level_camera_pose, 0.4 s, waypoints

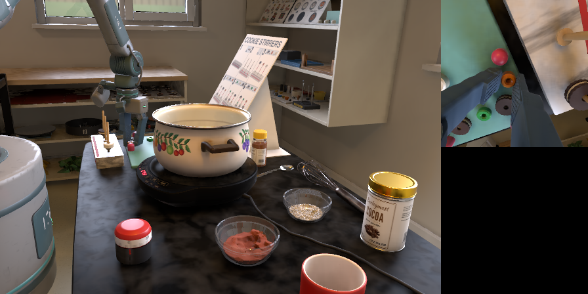R -282 375 1139, -3 100 1, -93 -3 37, 21. Base. Camera 397, 1 32 95, 100 -2 0
R429594535497600501407497537021 B500500500

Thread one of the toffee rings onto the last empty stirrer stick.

R429587535497600501407497537016
